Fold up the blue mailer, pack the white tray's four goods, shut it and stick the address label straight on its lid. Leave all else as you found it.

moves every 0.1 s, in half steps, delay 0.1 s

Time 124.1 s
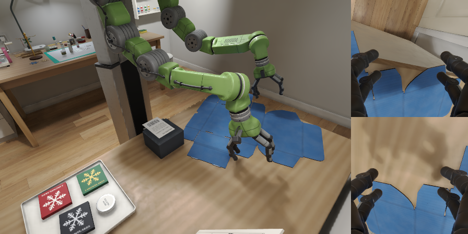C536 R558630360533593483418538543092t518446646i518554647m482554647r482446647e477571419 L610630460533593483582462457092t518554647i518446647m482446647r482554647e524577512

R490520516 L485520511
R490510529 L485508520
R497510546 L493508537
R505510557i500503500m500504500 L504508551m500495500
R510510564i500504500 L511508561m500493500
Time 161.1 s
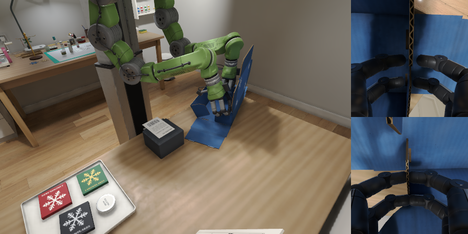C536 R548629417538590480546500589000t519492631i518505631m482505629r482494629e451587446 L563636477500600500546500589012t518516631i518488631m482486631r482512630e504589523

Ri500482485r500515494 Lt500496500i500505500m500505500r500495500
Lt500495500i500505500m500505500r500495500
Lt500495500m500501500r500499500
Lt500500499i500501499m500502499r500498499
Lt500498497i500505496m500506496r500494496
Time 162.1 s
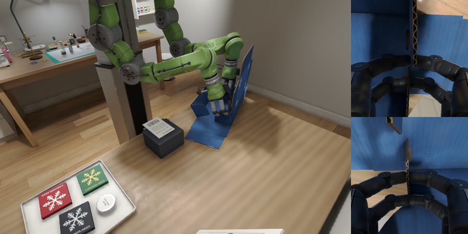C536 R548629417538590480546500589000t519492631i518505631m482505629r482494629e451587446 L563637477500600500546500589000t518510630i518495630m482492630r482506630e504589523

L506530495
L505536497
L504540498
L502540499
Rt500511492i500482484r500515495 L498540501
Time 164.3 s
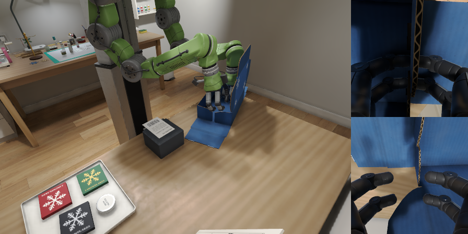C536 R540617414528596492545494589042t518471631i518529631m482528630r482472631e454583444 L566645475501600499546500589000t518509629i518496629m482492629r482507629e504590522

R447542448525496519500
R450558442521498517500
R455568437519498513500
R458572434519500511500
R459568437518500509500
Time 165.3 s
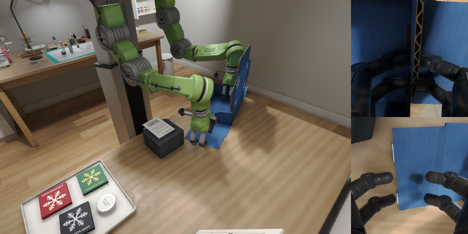C536 R522638392511597520544477587043t518471631i518529630m482529631r482471631e458582432 L566645475501600499546500589000t519509629i518496629m482492629r482507629e504590522

hold
hold
R501498502
hold
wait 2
R502510504
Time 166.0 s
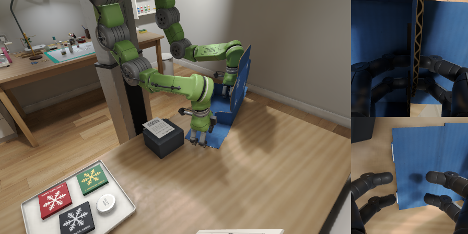C536 R522638392511597520544477587043t518471631i518529630m482529631r482471631e458582432 L566645475501600499546500589000t519509629i518496629m482492629r482507629e504590522

R500520504
R499526503
R501524502500502500500
R503514507
R506504513
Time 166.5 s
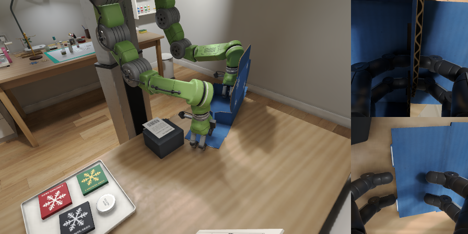C536 R522642393511597520545477587043t518471631i518529630m482529631r482471631e458583432 L566645475501600499546500589000t519509629i518496629m482492629r482507629e504590522

R507502514
R507502514
Rt500501500
R504502509i500494498m500494498r500507498
R504498509
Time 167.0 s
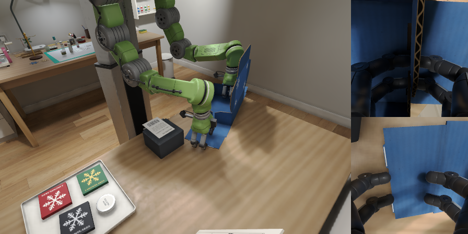C536 R523643395511598519545478586046t518468631i518529630m482529631r482468631e458583433 L566645475501600499546500589000t519509629i518496629m482492629r482507629e505590522

R504492509
R504486509
R503482512
R506476517
R510468522
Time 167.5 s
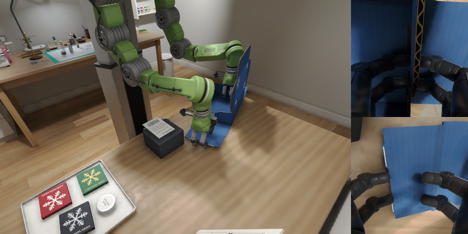C536 R523640395511598519546478586041t518467631i518524629m482523629r482468631e458583433 L566645475501600499546500589000t519510629i518496629m482492629r482507629e504590522

R515460531t500505499
R519458540
R522464547
R521476545t500505500
R504494514t500504500r500509498
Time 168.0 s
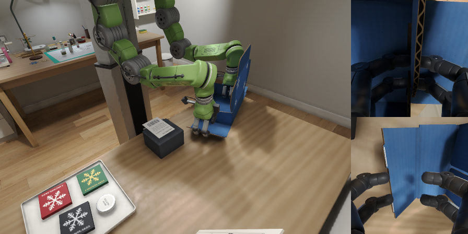C536 R526629400511598518546479586041t518467630i518524629m482523629r482468630e459581435 L566645475501600499546500589000t518510629i518496629m482492629r482507629e505589522

R483512473t500505500i500499500r500508499
R472530451506500499500r500504500
R473544447507500497500t500499501i500506502m500506502r500495502
R479558461507500497500
R487560477505500496500
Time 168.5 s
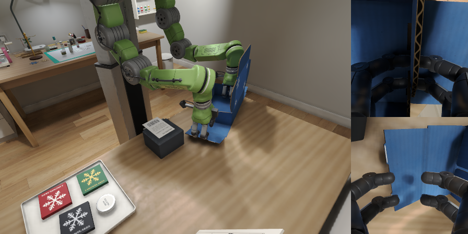C536 R523632396511597521545476586034t518474630i518523629m482523629r482477629e459581432 L566645475501600499545500589000t518509629i518496629m482492629r482507629e504590522

R496540491
R498514496
hold
hold
R510502522502500499500
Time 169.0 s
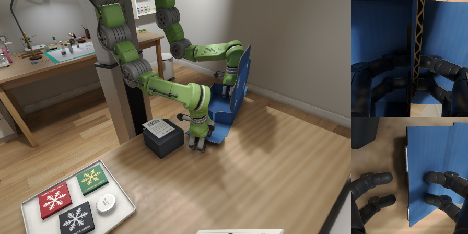C536 R521642391513596524544472585043t518470631i518529631m482529631r482471630e458583430 L566645475501600499545500589000t518509629i518496629m482492629r482507629e504590522

R522504543505500497500
R527500552507500497500
R527492552507500497500
R523480549509500496500
R522468543511500495500
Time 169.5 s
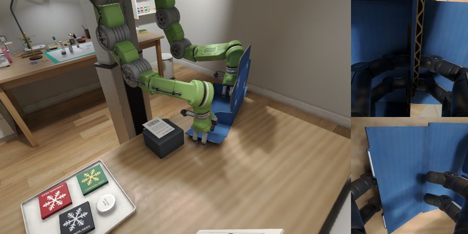C536 R526641400515595528544468584043t518470631i518529631m482529631r482471630e458584433 L566645475501600499545500589000t518509629i518496629m482492629r482507629e504590522

R520458537
R519454535
R520454537
R521454539496500502500t500502499r500502500
R522458543491500504500
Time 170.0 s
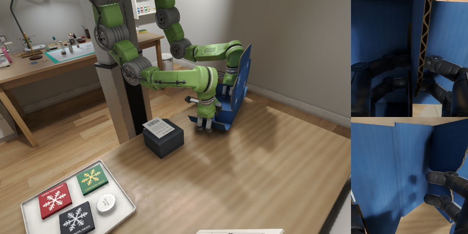C536 R531631410517593532543463582044t518470631i518529631m482529631r482469631e458582435 L566645475501600499545500589000t518510629i518496629m482492629r482507629e504590522

R525464548488498508500
R527472552485500510500r500502500
R528478553483500510500
R528484555482500509500
R529492557482500509500
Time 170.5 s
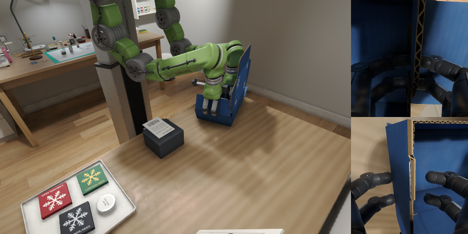C536 R536623421512597522545475586043t518471630i518529631m482529631r482471631e462580439 L566645475501600499545500589000t518509629i518496629m482492629r482507629e505590522

R528502555483500510500
R528508555485500510500t500502500r500502499
R529518557487500506500
R523520549491498504500r500505499
R503488507499498503500t500502500
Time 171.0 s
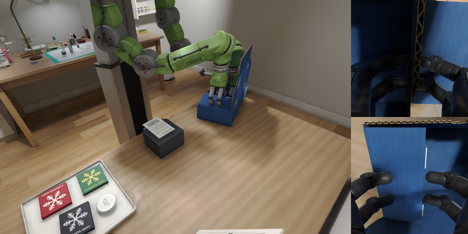C536 R543622434504600506547493588043t518471630i518529631m482529631r482469630e468579444 L566645475501600499546500589000t519510629i518496629m482492629r482507629e504589522

R479450461504500498500
R466434432500500500500e483464484 Le497504504
R460438426491500504500t500499501r500499501
R456452421486500507500r500498501
R452468417483502506500t500498500e473466490 Le496504502
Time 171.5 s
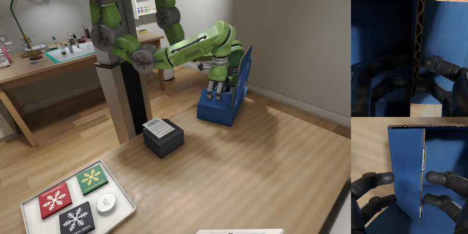C536 R539612427502600502546498589041t518473630i518529631m482529631r482473630e467573443 L566645475501600499545500589000t519509629i518496629m482492629r482507629e505590522

R448482414483502506500
R445488411483500506500
R442496410482500504500
R441504413481500502500
R438516416479502501500
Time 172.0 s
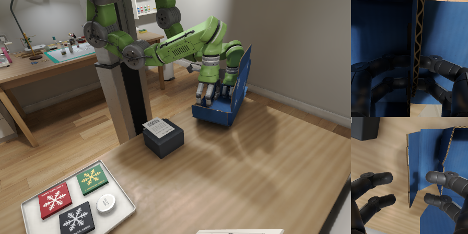C536 R526607405498599487547512588043t518471630i518529631m482529631r482471631e459568441 L566645475501600499546500589000t519509629i518496629m482492629r482507629e505590522

R442520424479502501500
R462514452485500501500
hold
hold
R500500500
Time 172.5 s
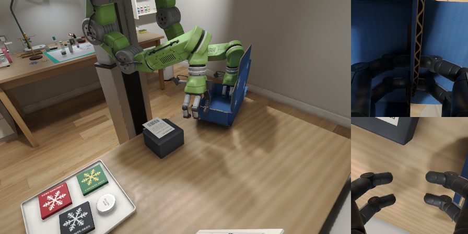C536 R515610390498597475547523585043t518471630i518529631m482529631r482471631e452573442 L566645475501600499546500589000t519509629i518496629m482492629r482507629e505590522

hold
hold
hold
R499500498
hold
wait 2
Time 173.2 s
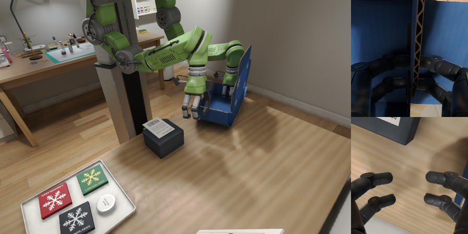C536 R514610389498597474547524585043t518471630i518529631m482529631r482471631e452573442 L566645475501600499546500589000t519509629i518496629m482492629r482507629e505590522

R485536501494500492500
R472566502490500485500
R478562515491500486500
R496534529492502493500
R515510546
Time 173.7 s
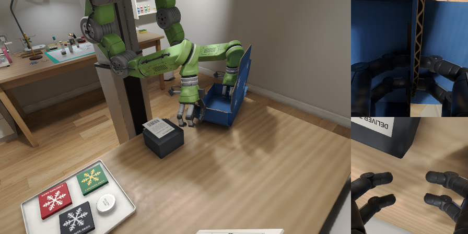C536 R511620391505595469549525584043t518471630i518529631m482529631r482471631e444579447 L566645475501600499546500589000t519509629i518496629m482492629r482507629e505590522

R524496555496500500500
R530486559
R530484559498500501500
R532486558
R532492558
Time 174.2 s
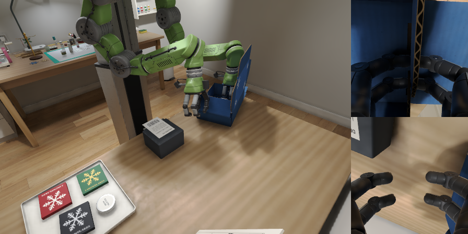C536 R517618405505594465550528582043t518471630i518529631m482529631r482471631e442579448 L566645475501600499546500589000t519509629i518496629m482492629r482507629e505590522

R532500558
R529508557
R528514555
R528518553
R527520552498500501500
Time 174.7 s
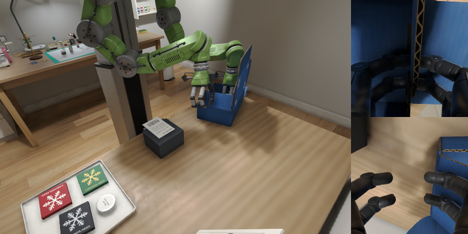C536 R525619420505594466550528582040t518471630i518526630m482529631r482471631e447579448 L566645475501600499546500589000t519509629i518496629m482492629r482507629e505590522

R525522548496502502500i500504501
R520530537497502504500
R513538527499500503500i500507503
R508546512504498498500
R503552501510498493500i500508504
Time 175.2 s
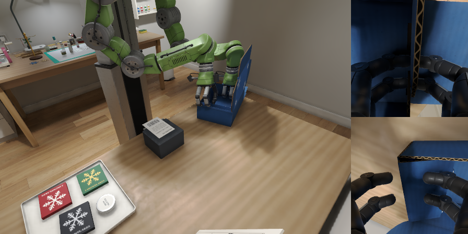C536 R530625429503593464550530581039t518471630i518525628m482529631r482471631e452580449 L566645475501600499546500589000t519509629i518496629m482492629r482507629e505590522

R502556495517496490500
R500552496521494488500t500504500i500499501m500497500r500503500
R497536493519494489500t500503500i500496499m500497499r500503499
R495522489515496490500t500504499i500492497m500494498r500506498
R492510488514496493500t500503499m500495498r500505498
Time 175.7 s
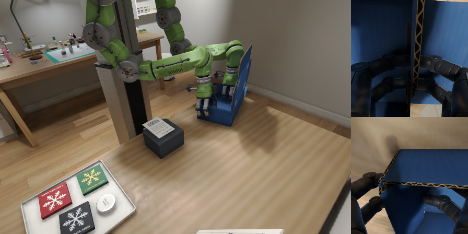C536 R531638429512597479548513587041t518474630i518530631m482526630r482473630e448585448 L566645475501600499546500589000t519509629i518496629m482492629r482507629e505590522

R492504488515496490500i500494498
R494500487517496490500m500497499
R494500487519496489500t500502500i500496500r500502500
R496500491519494489500i500496499m500497499r500502500
R497500495518494491500t500502500i500494499m500495499r500503500
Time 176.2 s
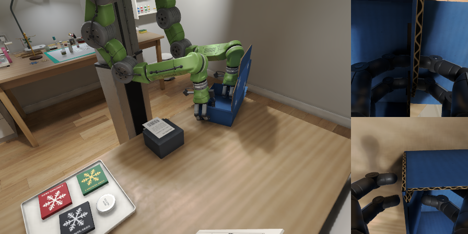C536 R530639427521598495546495589034t518477629i518527630m482524630r482478629e443586448 L566645475501600499546500589000t519509629i518496629m482492629r482507629e505590522

R498500496514496493500t500502499i500493497m500494498
R498502496513498494500t500504499i500491497m500492498r500504499
R498502496512498492500t500504499i500490497m500491497r500505498
R498502496512498492500i500490497m500491497r500505498
Rt500502500m500491497r500504499
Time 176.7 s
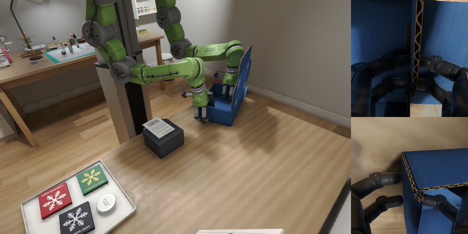C536 R530639428527596508542481589026t518482628i518523630m482521629r482484627e441586449 L566645475501600499545501589000t519509629i518496629m482492629r482507629e505590522

Rt500502499i500491496m500491496r500503499
Rt500502499i500491496m500491496r500503499
Rt500502499i500490496r500504499
Rt500502499i500490495m500490495r500504498
Rt500502499i500489495m500489495r500505498
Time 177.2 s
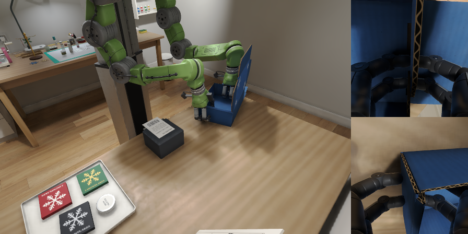C536 R530639428528595510541479588020t518485627i518521630m482519629r482486627e440587449 L566645475501600499545501589000t519509629i518496629m482492629r482507629e504590522

Ri500489494m500489494r500506497
Rt500502499i500488494m500488494
Ri500488493m500488493r500507497
R497500495490502507500t500503499i500487493m500487493r500508497
R497502495477504513500m500487492r500509496
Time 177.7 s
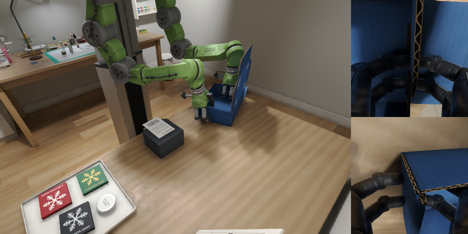C536 R530639428528596509542479589018t518486627i518520629m482518629r482486626e440587449 L566645475501600499545501589000t519509629i518496629m482492629r482507629e504590522

R498502496471506514500t500503498i500487492m500486492
R498504496473506513500t500503498i500487493r500510495
R497502495482504509500t500504498r500510494
Rm500488493r500511493
Rt500505497i500488494m500487493r500511493
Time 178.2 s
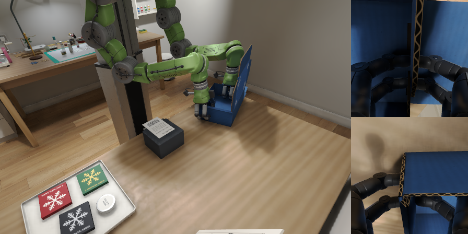C536 R530640427518598489547501588013t518487627i518516627m482515627r482487627e443586448 L566645475501600499545500589000t519509629i518496629m482492629r482507629e505590522

Rr500512493
Ri500487493m500486492r500512492
R498500496t500505497r500513492
Ri500486493m500485492
Rt500506496i500486492m500484491r500514491
